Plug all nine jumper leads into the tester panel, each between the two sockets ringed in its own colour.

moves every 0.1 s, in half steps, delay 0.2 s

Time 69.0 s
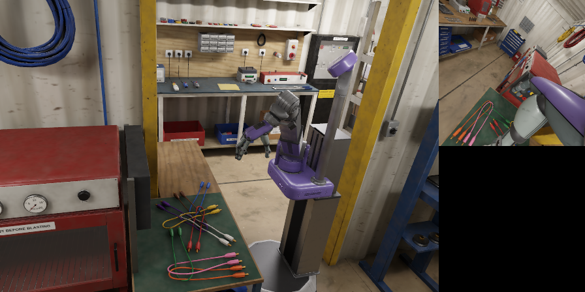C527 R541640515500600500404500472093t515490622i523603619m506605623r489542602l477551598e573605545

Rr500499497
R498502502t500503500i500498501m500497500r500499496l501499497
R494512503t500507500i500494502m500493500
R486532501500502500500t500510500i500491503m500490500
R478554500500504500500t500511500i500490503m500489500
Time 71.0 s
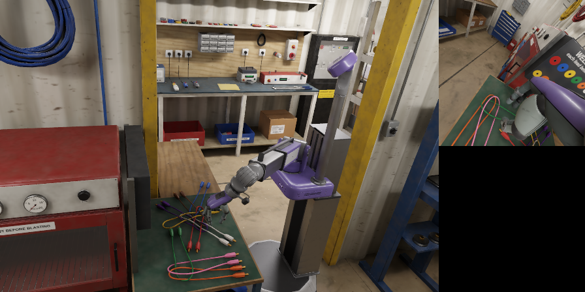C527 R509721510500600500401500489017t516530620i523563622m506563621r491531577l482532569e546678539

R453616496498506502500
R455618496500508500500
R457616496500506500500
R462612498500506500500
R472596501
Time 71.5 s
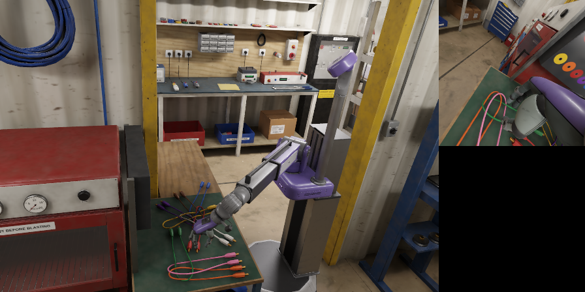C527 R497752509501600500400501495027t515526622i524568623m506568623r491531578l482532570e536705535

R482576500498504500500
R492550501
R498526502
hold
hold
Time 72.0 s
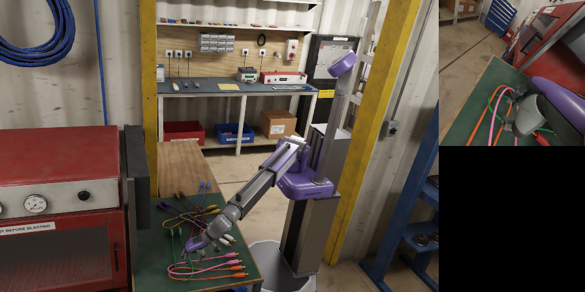C527 R491773508501600500400501498027t515526622i524568623m506568623r491531578l482532570e532721534

R500496502
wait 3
R502494502
R502494504
R502494504
hold
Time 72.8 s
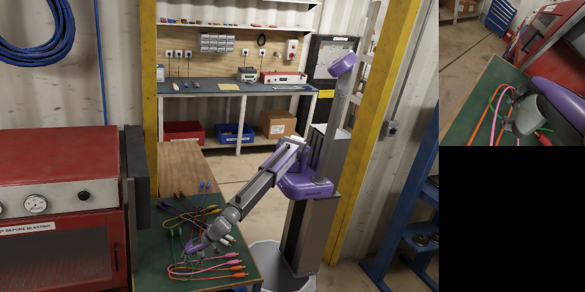C527 R491773508500600500400500498027t515526622i524568623m506568623r491531578l482532570e532721534

hold
hold
R501508506500496500500
R501520510500492502500
R501532512500490500500
R501536510500490500500
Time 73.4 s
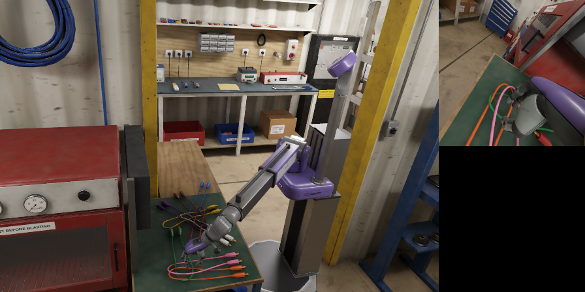C527 R491775509500600500400500495027t515526622i524568623m506568623r491531578l482532570e532723536

R501538508500492500500
R500534504
R502526502
R502516502
R500506504
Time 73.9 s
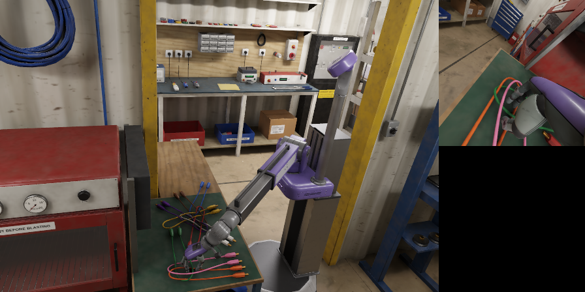C527 R491785510500600500401500490027t515526622i524568623m506568623r491531578l482532570e532731538

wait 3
R500498502t499501499
Rt499503500i500497500m500499500
R500496502t499506500i500494500m500495500
Rt500505500i500494499
Rt500505500i500494499m500495500
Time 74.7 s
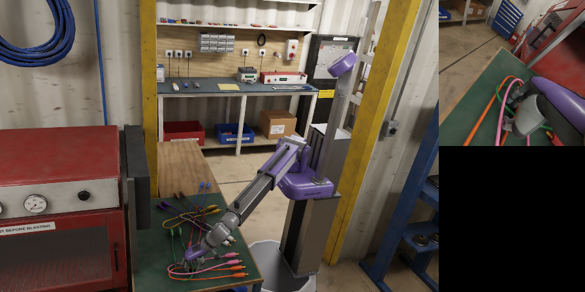C527 R491785510500600500401500490025t515527622i524567623m506568623r491531578l482532570e532731538

Rt500505500i500495499m500495500
Ri500498500m500495500
Rt500504500i500499500m500495500
Rt500504500m500495500
Rt500505500i500497499m500495500
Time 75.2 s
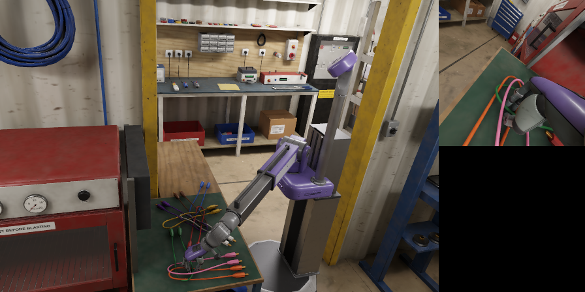C527 R491785510500600500401500490009t515535622i524559622m506559623r491531578l482532570e532731538

Rt500505500i500495499m500495500
Rt500506500i500496499m500495500
Rt500507499i500502500m500494499
Rt500502499i500499500m500492499
Ri499495499m500493499
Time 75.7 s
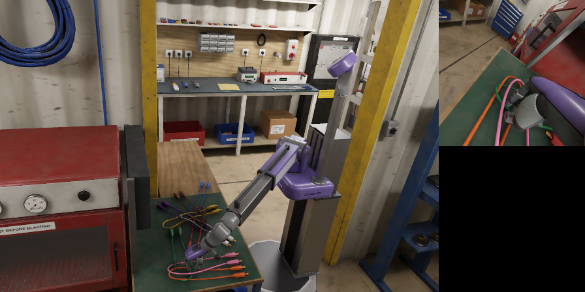C527 R491785510500600500401500490003t515538623i524557622m506555624r491531578l482532570e532731538

Rm500497498
Ri500495498
Ri500495498
hold
Ri499496499
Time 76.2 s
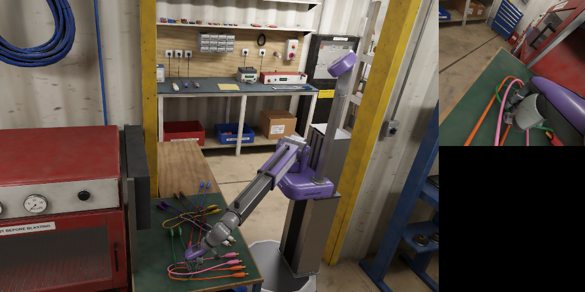C527 R491785510500600500401500490003t515536623i525555621m507554624r491531578l482532570e532731538

Ri499506502
Ri499504501
Ri499500500
Ri500495499
Ri500501500
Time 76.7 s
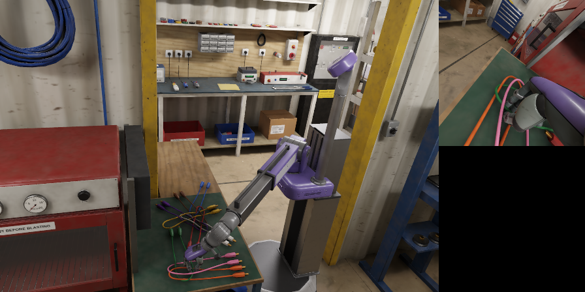C527 R491785510500600500401500490004t515536623i524557622m507554624r491531578l482532570e532731538

Ri500499500
Ri499496499
hold
Ri500495498
Ri500495498
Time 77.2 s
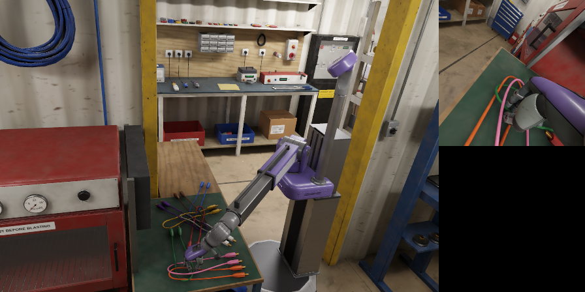C527 R491785510500600500401500490003t515536623i524555621m507554624r491531578l482532570e532731538

Ri499495498
Ri499496499
Rt501511496i498497499m499495497r500500499l501500500
Rt502518493i497493498m499491496r500499496l501500497
Rt503522491i497491497m498489495l502499496
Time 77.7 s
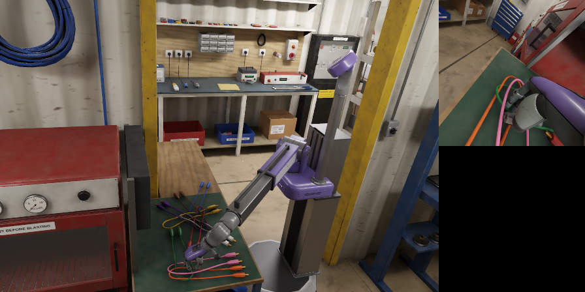C527 R491785510500600500401500490002t515536623i525553621m507554624r491531578l482532570e532731538

Rt503521491r500499496
Rm499490495r500499496l502500496
Rr500499496l501499496
Rr500499496
Rm499490495r500499496l501499496
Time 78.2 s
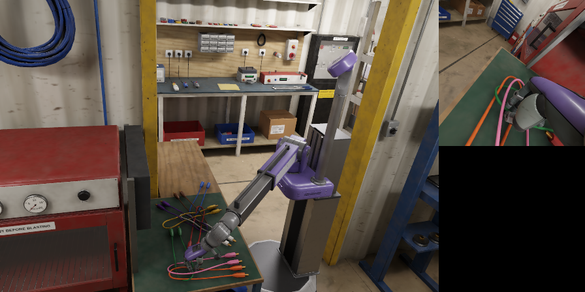C527 R491785510500600500401500490000t515539622i524551620m506552623r491530574l483531565e532731538

Rr500499496
Rr500499496l501500497
Ri497493497r500499496
R502492502r500500496l500501498
R502480502r500500496
R500458504l500501499
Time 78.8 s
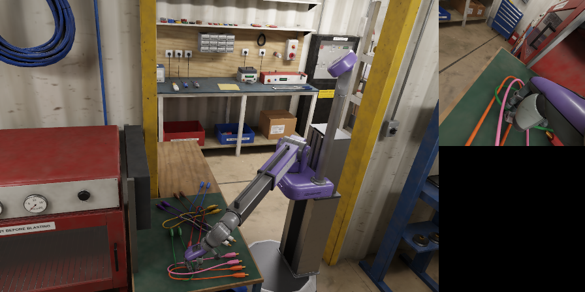C527 R491785510500600500401500490000t515539622i524552620m506552623r492528568l484530559e532731538

R501434508498502502500r500500497
R501412512498504502500i498491497r500500497
R504398518498508504500
R504392524497510506500
R505392530497510506500
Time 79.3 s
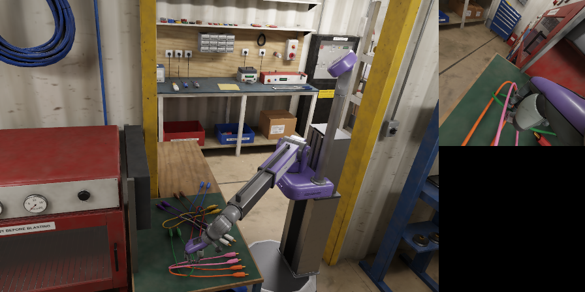C527 R491771511499600499400499491000t515539622i523552620m506552623r492528565l483531557e533717540

R505394532497512506500
R503394534497512508500
R505394534495512511500
R505394534495512509500
R505394534497514508500
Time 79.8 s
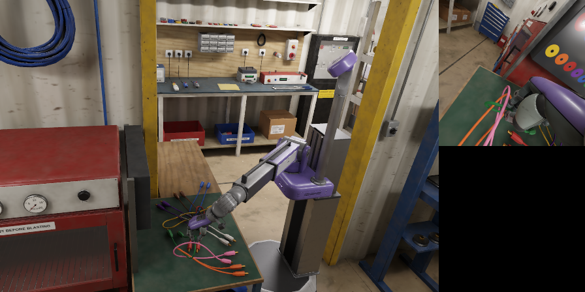C527 R492744518492600496400492502000t515540622i523552620m506552623r492528564l483531557e538696546

R505394536497514508500
R505394536497514510500
R505394536497514510500
R505394536499514510500
R505394534499512508500
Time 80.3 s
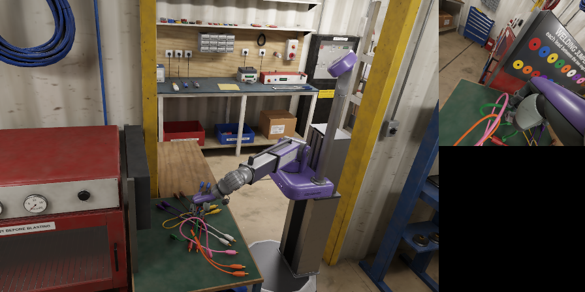C527 R492718527484598494402485514000t515540622i523552620m506552623r492528564l483531557e542676551

R505394534497512508500
R505394532497512508500
R505392532499512510500
R505392530499510508500
R504392526499510508500
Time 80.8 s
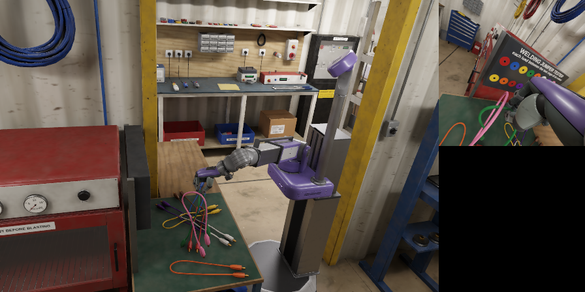C527 R493691534476597494406478525000t515540622i523552620m506552623r492528564l483531557e546655555

R502390522501508506500
R502396516500506504500
R501404512
R503422508500502502500
R503446506
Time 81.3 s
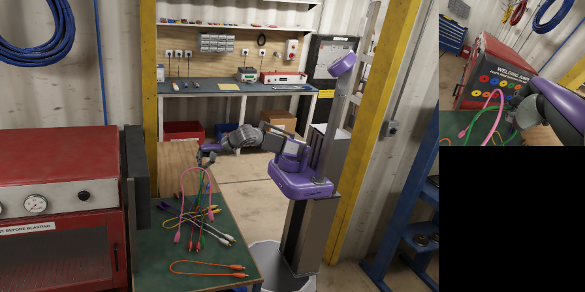C527 R493665539471595495409473531000t515540622i523552620m506552623r492528564l483531557e547634556

R502468504
hold
R500494502
hold
hold
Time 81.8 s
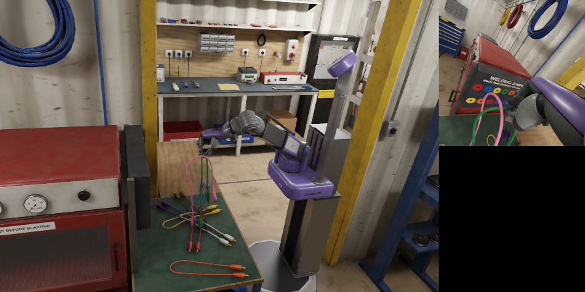C527 R494655540470595496409473532000t515540622i523552620m506552623r492528564l483531557e547627556

hold
hold
hold
R503498506
hold
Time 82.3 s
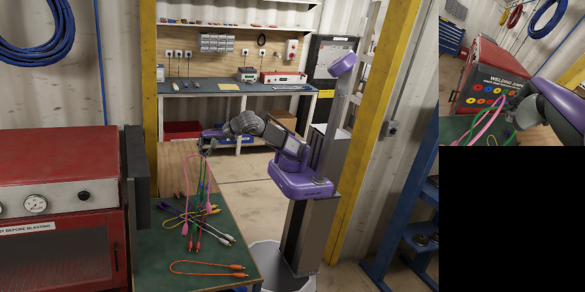C527 R493655540470595496409473532000t515540622i523552620m506552623r492528564l483531557e547627556

hold
hold
hold
hold
hold
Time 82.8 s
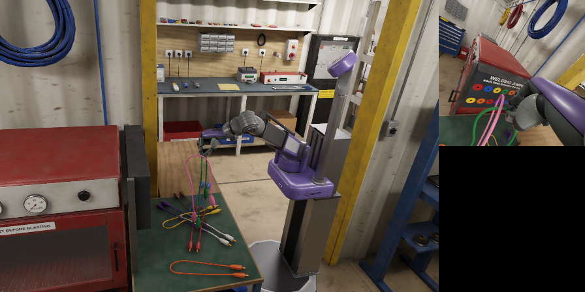C527 R494655540470595496409473532000t515540622i523552620m506552623r492528564l483531557e547628556

hold
hold
hold
hold
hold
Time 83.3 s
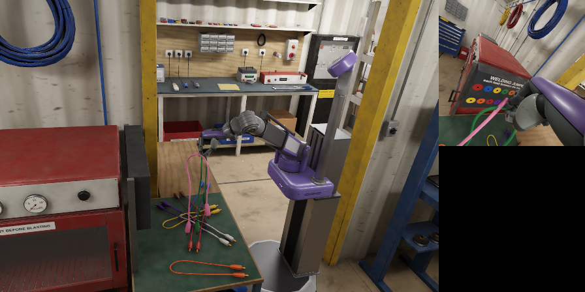C527 R494655540470595496409473532000t515540622i523552620m506552623r492528564l483531557e547628556

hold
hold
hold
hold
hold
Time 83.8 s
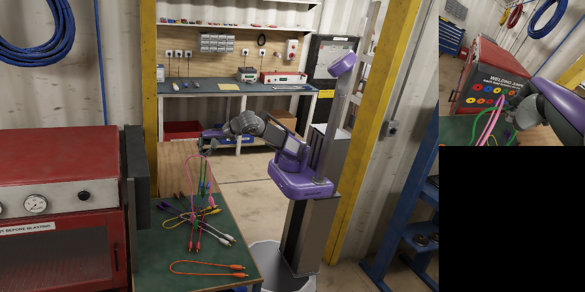C527 R494655540470595496409473532000t515540622i523552620m506552623r492528564l483531557e547628556

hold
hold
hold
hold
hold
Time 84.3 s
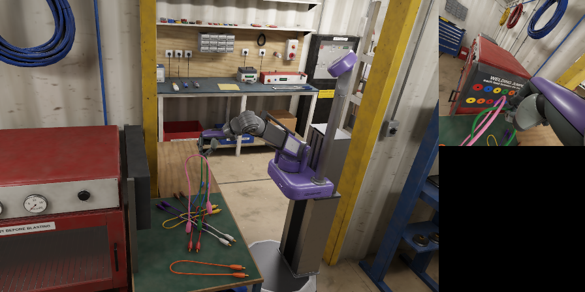C527 R494655540470595496409473532000t515540622i523552620m506552623r492528564l483531557e547628556

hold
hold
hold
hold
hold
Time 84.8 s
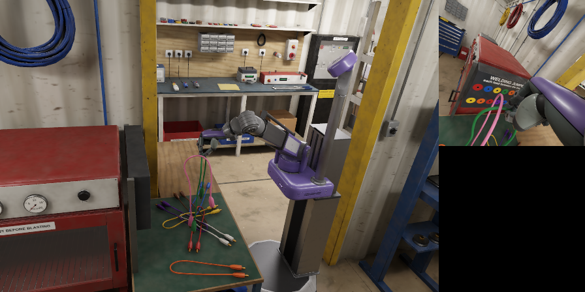C527 R494655540470595496409473532000t515540622i523552620m506552623r492528564l483531557e547628556

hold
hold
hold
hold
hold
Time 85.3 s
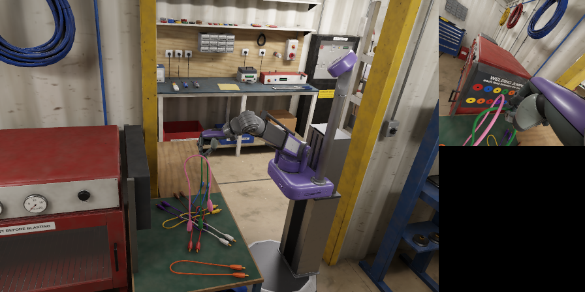C527 R494655540470595496409473532000t515540622i523552620m506552623r492528564l483531557e547628556

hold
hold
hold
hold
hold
